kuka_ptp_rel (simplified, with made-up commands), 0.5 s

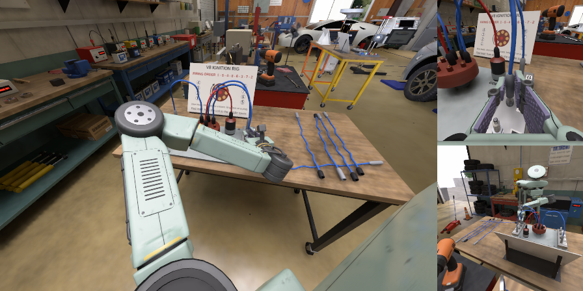R joints -2 111 100 132 152 99 -115, 617 -397 968, 91 -34 -25, -35 -94 0, 16. Torso joints 614. Base. Head -29 41. Camera 229 -40 1351, 66 -36 -66, -48 -88 0

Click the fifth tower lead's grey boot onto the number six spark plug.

PTP_REL {A1 1.18, A2 -0.92, A3 3.08, A4 -0.36, A5 1.61, A6 0.01, A7 -1.80}
GRIP(0.0)
